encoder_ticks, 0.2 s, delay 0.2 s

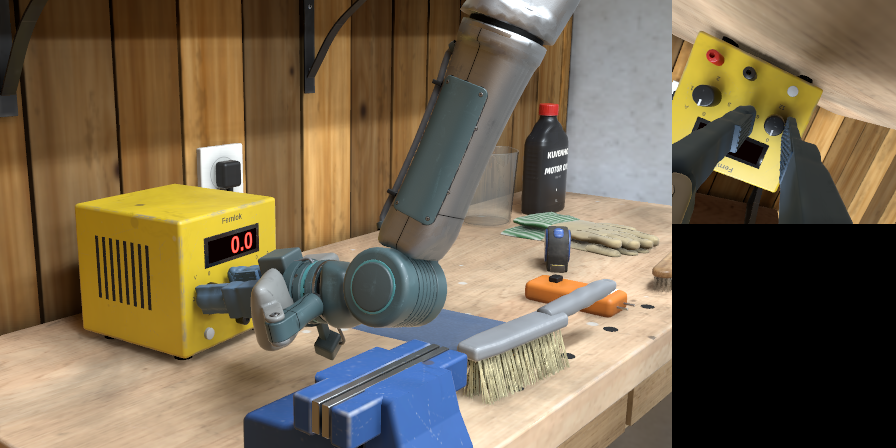R joints 0 70 88 45 -61 -24, 793 -158 79, 75 -62 -22, 60 79 -14, 36. Torso joints 321. Camera 706 738 368, -6 -97 -22, -100 6 0
2054,2844,3049,2555,1357,1777,36,321

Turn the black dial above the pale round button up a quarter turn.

2055,2847,3047,2552,1353,1780,20,321
